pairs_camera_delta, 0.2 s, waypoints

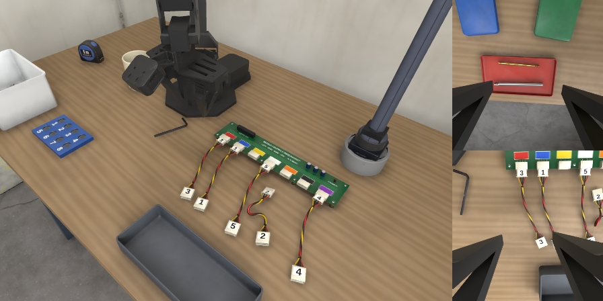R -62 -82 584, 4 67 74, 79 43 -44, 47. L 435 285 149, -7 68 73, 75 52 -42, 66. Camera 527, 2 -71 -70

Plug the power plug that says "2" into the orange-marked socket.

R: position x=+69 y=+56 z=+0 grip=-6 | L: position x=+0 y=+0 z=+0
